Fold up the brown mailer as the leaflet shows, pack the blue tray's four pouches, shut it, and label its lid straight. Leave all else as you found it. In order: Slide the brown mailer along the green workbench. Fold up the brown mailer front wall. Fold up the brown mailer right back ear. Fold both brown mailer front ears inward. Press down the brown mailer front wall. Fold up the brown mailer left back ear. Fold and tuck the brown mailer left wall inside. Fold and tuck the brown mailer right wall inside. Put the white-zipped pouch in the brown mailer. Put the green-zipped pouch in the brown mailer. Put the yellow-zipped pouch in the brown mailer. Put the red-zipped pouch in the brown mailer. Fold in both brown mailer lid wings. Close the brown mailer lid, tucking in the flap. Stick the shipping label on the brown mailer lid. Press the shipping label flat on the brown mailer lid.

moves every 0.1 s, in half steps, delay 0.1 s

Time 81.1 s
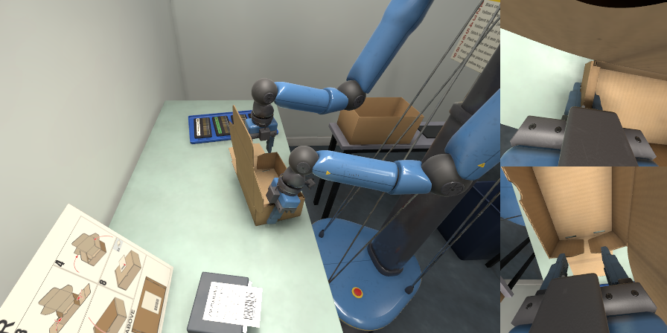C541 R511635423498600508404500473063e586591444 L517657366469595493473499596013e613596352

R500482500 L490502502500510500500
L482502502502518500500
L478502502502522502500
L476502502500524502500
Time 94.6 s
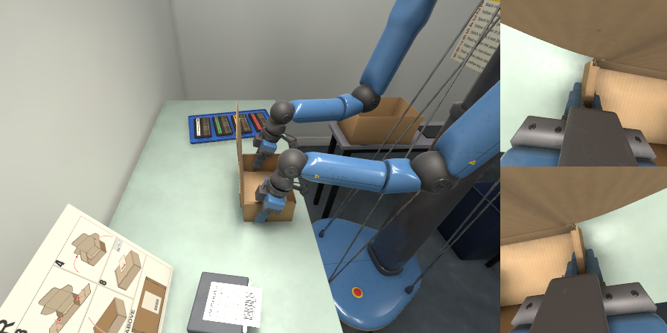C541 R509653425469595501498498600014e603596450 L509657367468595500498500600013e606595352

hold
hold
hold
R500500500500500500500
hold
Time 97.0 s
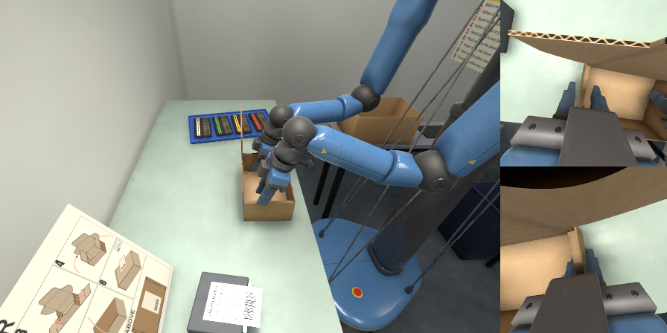C541 R508657425468595499498500600015e602596450 L510633367468595500497499600030e605594352

R502526506 L494502502
R502526506502500498500
hold
hold
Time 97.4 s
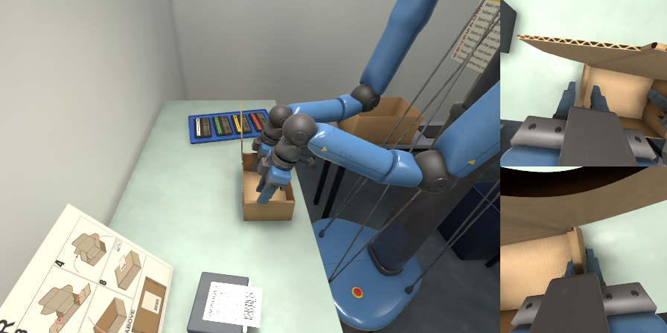C541 R508658425469595499498500600014e602596450 L510632367468595500497499600030e605594352

hold
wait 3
L494502502
hold
hold
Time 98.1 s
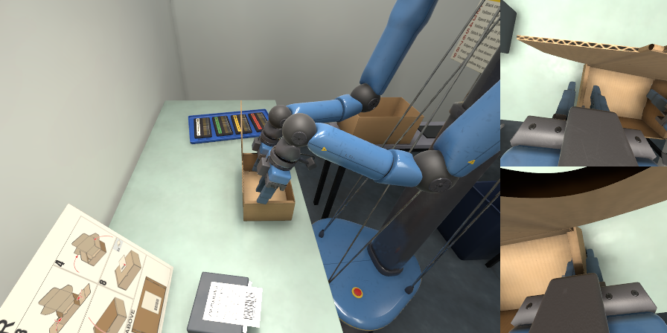C541 R508658425469595499498500600014e602596450 L510632367468595500497499600030e605594353

L496502502
hold
R496502502500500500500
hold
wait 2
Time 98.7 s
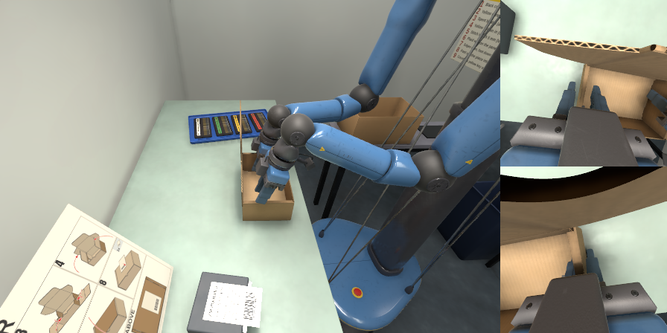C541 R508658425470595499498500600014e602596450 L509633367468595500497499600030e605594353

hold
R500498500500500500500
hold
hold
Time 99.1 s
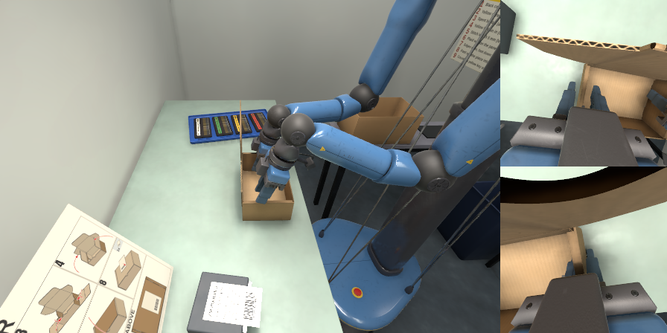C541 R508658425470595499498500600014e601596450 L509632367468595500497499600030e605594353

hold
hold
R502500500500500500516 L510494488500504498500
L520488474500510496506
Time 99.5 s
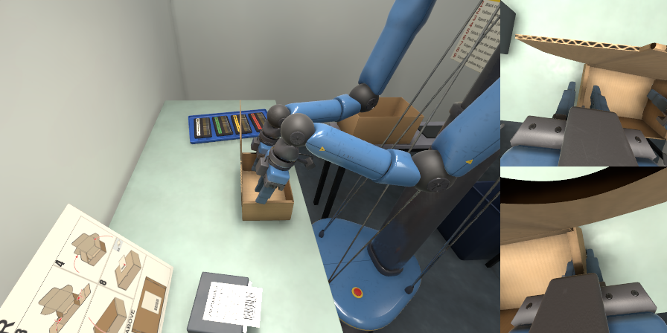C541 R508658425470595499498500600014e601596450 L509632367468595501498499600030e605594353

R502500500500500502500 L533480457498514494500
R504496500 L541472441498520490509
R504484498 L537468433498534492500
R500466498 L527470430498544496500
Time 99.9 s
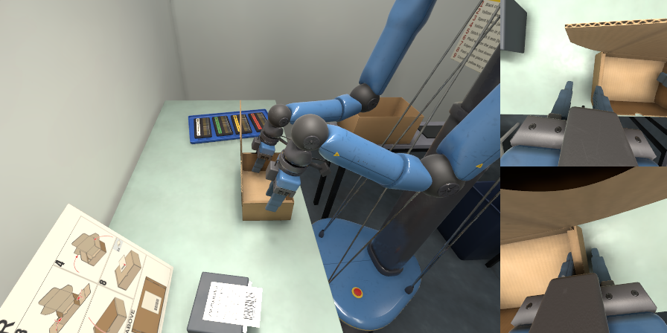C541 R508657425470595499498500600030e602596450 L517627356474596504512499599039e608595350

R498444498 L513474434498550498500
R500426500 L501476442500554502500
R502416502500498500500 L493478448500556506500
R508416510502494498513 L491480450498554506500
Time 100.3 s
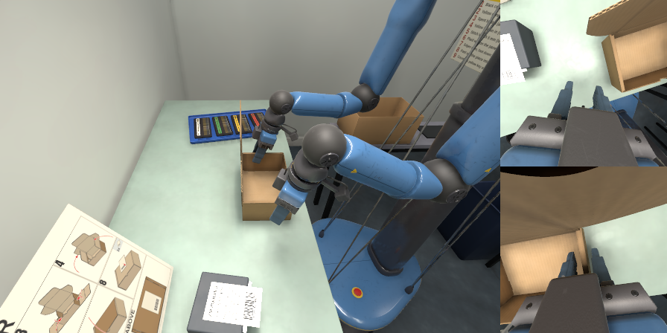C541 R508640425469595499497500600030e602596450 L519621341477596515554500584039e605595344

R527440536504476490500 L493484458498546504500
R545468567506456482523 L495486468500536504500
R539490589508446482500 L498492484500520502500
R518504600508444484509 L500496496
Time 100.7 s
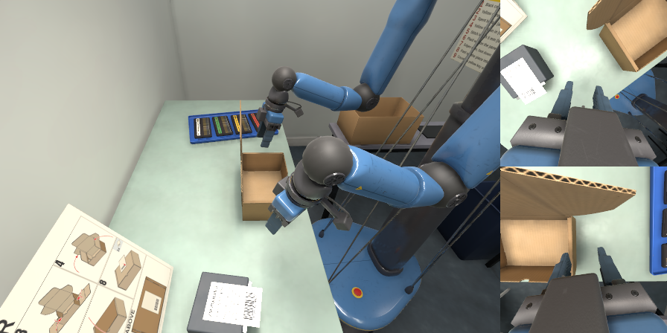C541 R515631435478597496474498597053e603596452 L517618333479595521574502567039e602593341

R492518606508448486500
R472526608508452490506
R464530609508454494500
R460530607506454494505
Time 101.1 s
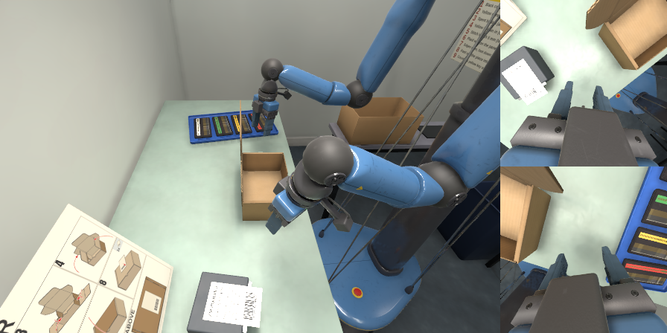C541 R512635459488599495438497579066e598595456 L518618333479596520575502566039e601593340

R460528607506456494500
R460528609508456494506
R460530609508454494500
R462528607506456494505
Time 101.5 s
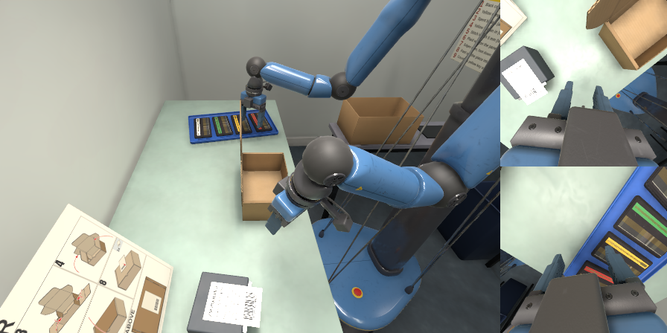C541 R504642483495600496415498553077e585591463 L518618333479596520575502566039e601593340

R464526601506458496500
R467524589506462496500
R475518568506472496500 L500500500
R485510546504482498500
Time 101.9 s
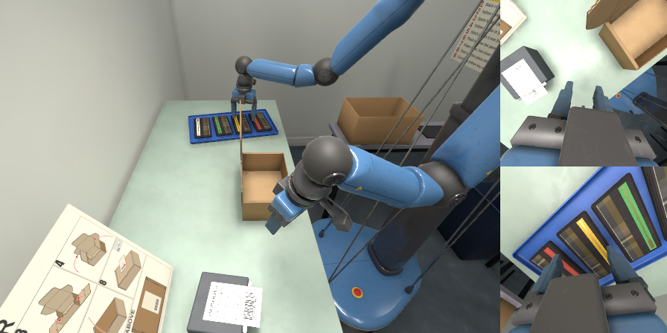C541 R496647504500600499403500525082e572582474 L517618333479596520575502566039e601593340

R494504522
R498500506502498502503
hold
R500500498500500500500
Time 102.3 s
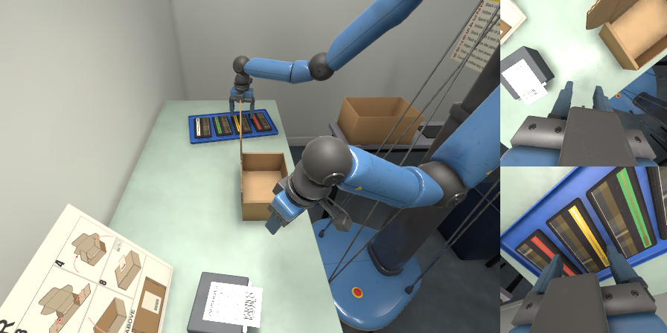C541 R495648508500600500402500519082e568579477 L517618333479596520575502566039e601593340

hold
hold
hold
hold
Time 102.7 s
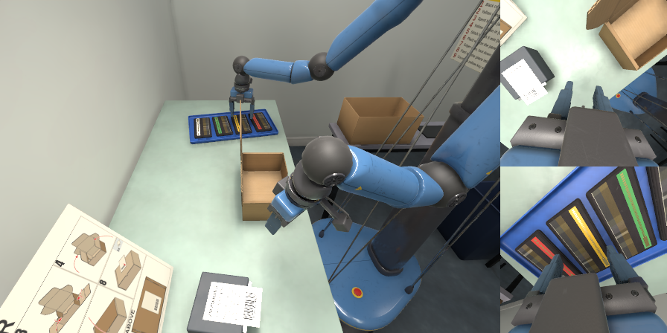C541 R495648508500600500402500519082e568579477 L517618333479596520575502566039e601593340

hold
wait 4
L504498500
hold
hold
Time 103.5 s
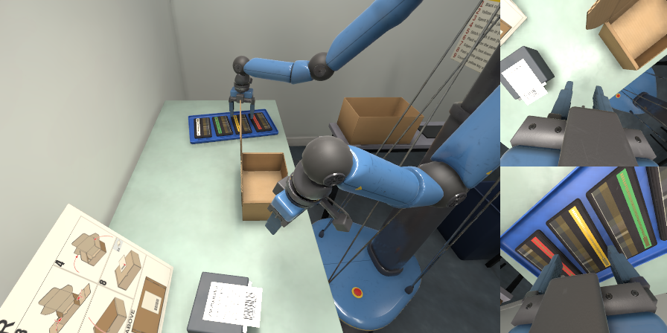C541 R495649508500600500402500519085e568579477 L518618333479596520575503566039e601593340

hold
hold
B500499501
B500498502
B500497503
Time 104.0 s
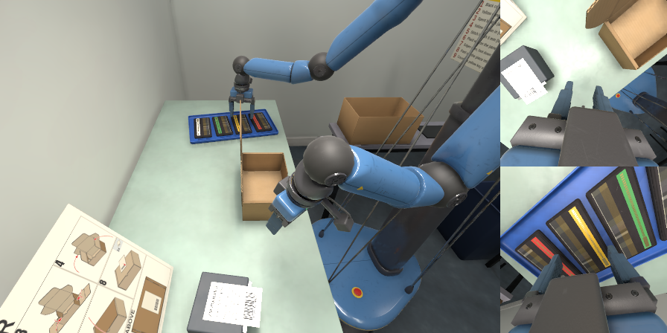C541 R494648508500600500402500519085e568579477 L518618333479596520575502566039e601593341

B501496504
B501495505
B500494506
B500494507
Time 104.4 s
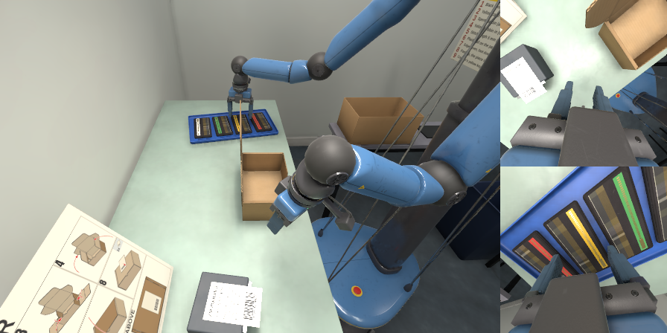C541 R493648507500600500401500517085e566579478 L518618334479596520574502567039e602593342

L502498500 B501493508
B501492509
B500491510
L500500500 B500491510
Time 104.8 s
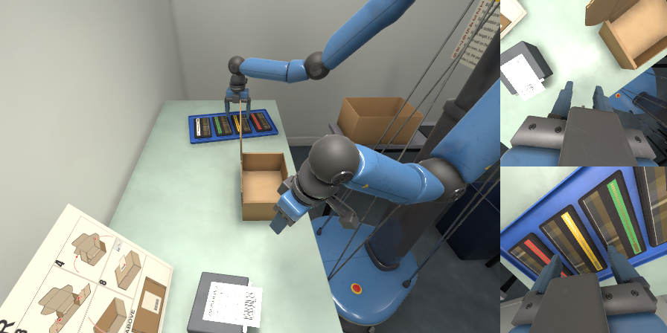C541 R489648507500600500401500514085e563579479 L520617333478596519572502570039e603593345

B501491511
B501490511
R500500500 B501490511
B501490511
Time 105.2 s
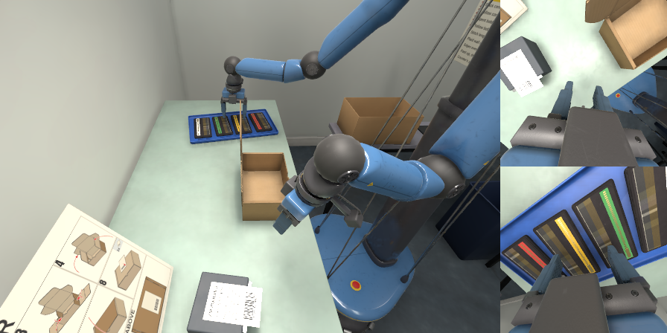C541 R485648506500600500401500511085e561579480 L522617334477596519570502572039e604593347

B501490512
B501489512
B500490511
B500490511
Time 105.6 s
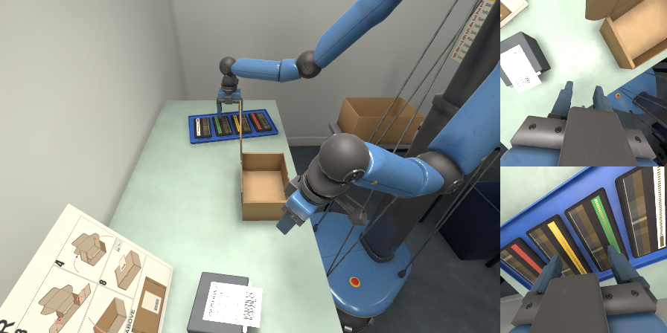C541 R481649505500600500400500508085e557579482 L523617334477596518567502574039e605593350

B501490510
B501491510
B501492509
B501492509
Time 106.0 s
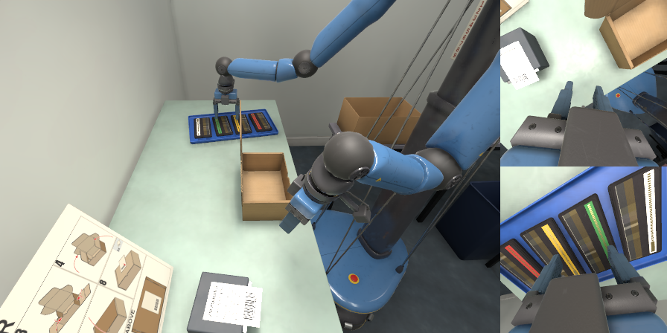C541 R477649504500600500400500504085e554579483 L525617334476596517565503576039e606593353

B501493508
B500494507
B500494506
B500495506
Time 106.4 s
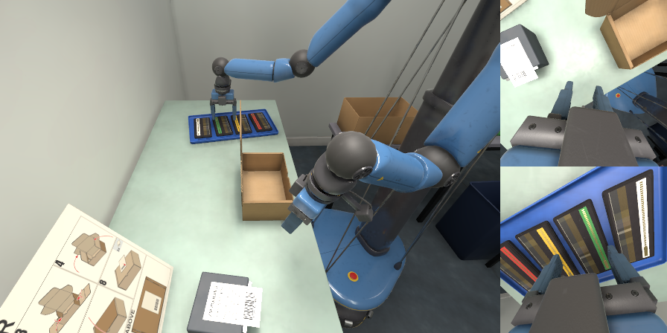C541 R474649503500600500400500502085e551579484 L526618334476596517563502578039e607593355

B500496504
B500498503
B500499502
hold
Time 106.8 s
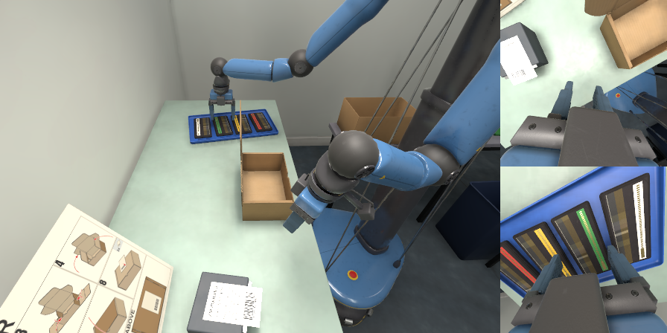C541 R473649502500600500400500501085e550579485 L527617335476596516562503579039e607593356

hold
hold
hold
hold
hold
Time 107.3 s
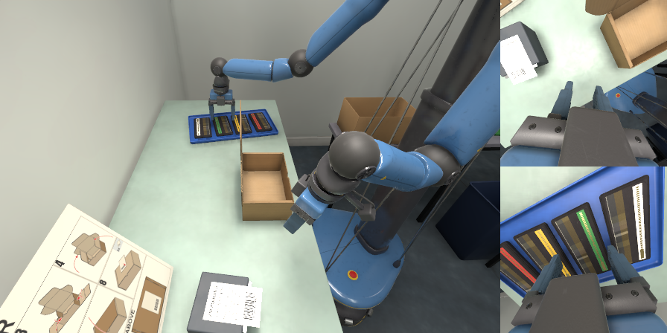C541 R473649502500600500400500501085e550579485 L527617334476596516562502579039e608593356

hold
hold
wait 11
R500482500
R500460500
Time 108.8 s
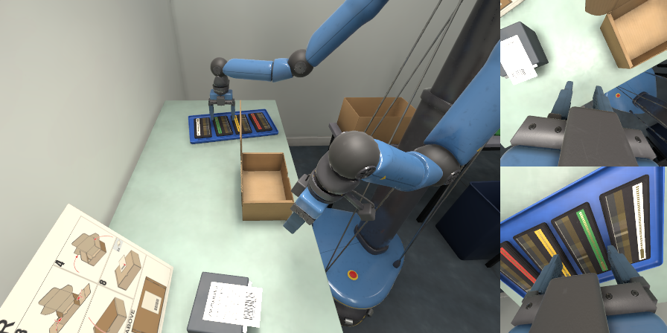C541 R473648502500600500400500501085e550579485 L527617334476596516562502579039e608593356

R500434500
R502416500
R502408500
R502412500
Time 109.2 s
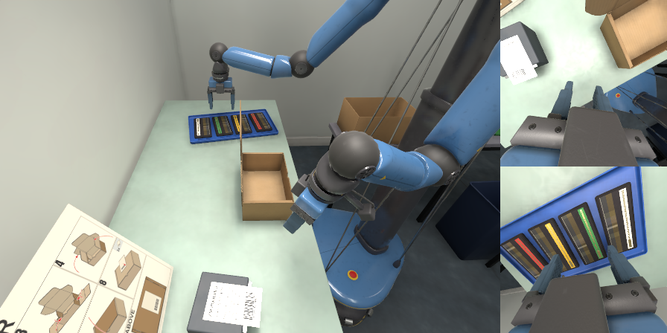C541 R473632502500600500400500501085e551580484 L527617334476596516562502579039e608593356

R500430500
R500452500
R500476500
hold
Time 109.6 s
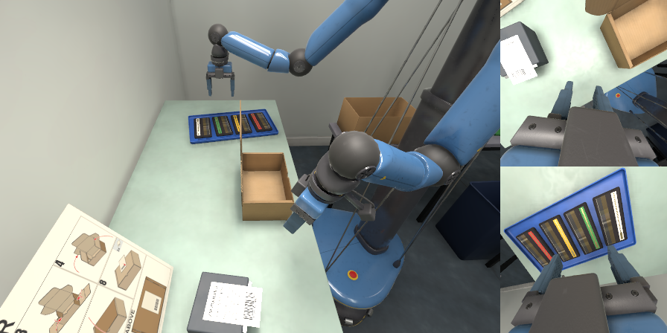C541 R473618502500600500400500501085e549578485 L527617334476596516562502579039e608593356

hold
hold
R500508500e500508500 L500508500e500508500
R500520500e500522500 L500520500e500522500
R500534500e500536500 L500534500e500536500
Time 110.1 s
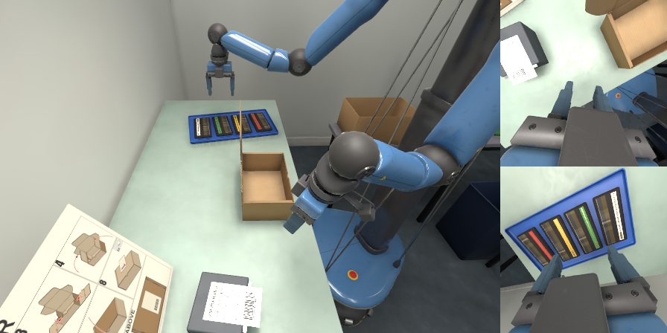C541 R473619502500600500400500501085e549578485 L527618334476596516562503579039e608594356

R500546500e500542500 L500544500e502542500
R500554500e502544498 L500554500e504542503
R500548500e502542500 L500548500e504540501
R502538500e500540500 L502538500e500540500
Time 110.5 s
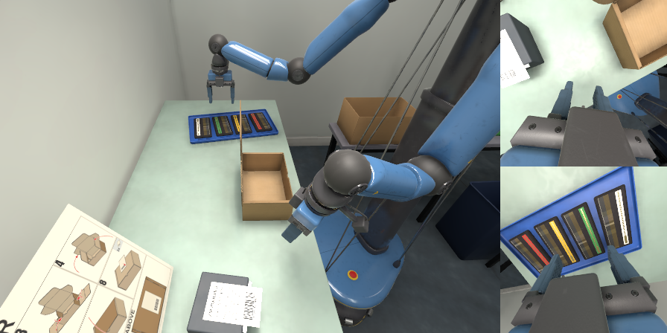C541 R473629502500600500400500501085e549587485 L527628334476596516562502579039e608602357

R502534500e500540500 L502534500e498540500
R500538500e500540500 L500538500e500540500
R500540500e500540500 L498540500e500540500
R500538500e500540500 L500538500e500540500
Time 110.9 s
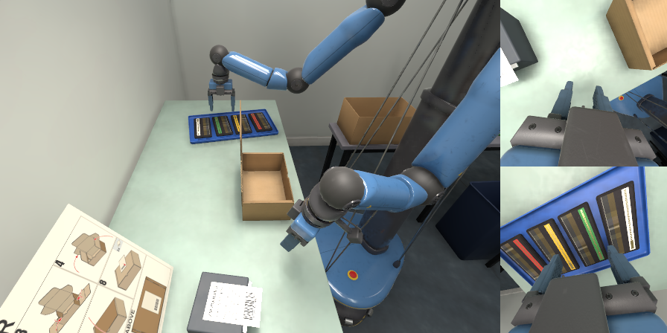C541 R473638502500600500400500501085e549596485 L527637334476596516562502579039e608611357

R500538500e500540500 L500538500e500540500
R500534500e500540500 L500534500e498540500
R500526500e498538500 L500526500e496538497
R500512500
